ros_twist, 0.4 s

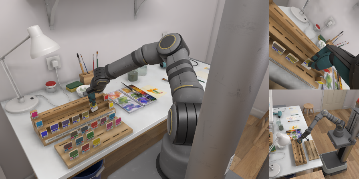R 600 -24 100, 0 -3 -100, 99 -11 1, 0, tips 13 31 105, 18 42 105, 3 44 105. Base. Camera -129 366 634, 64 -59 -49, -67 -75 2

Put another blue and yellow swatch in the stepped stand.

twist: {linear: {x: -0.008, y: 0.000, z: -0.011}, angular: {x: 0.16, y: -0.02, z: 0.04}}
gripper: {position: 0.000}
thumb: {thumb_x: 0.000, thumb_y: 0.000, thumb_z: 0.000}
index: {index_x: 0.000, index_y: 0.000, index_z: 0.000}
middle: {middle_x: 0.000, middle_y: 0.000, middle_z: 0.000}
cmd_vel: {linear: {x: 0.000, y: 0.000}, angular: {z: 0.000}}
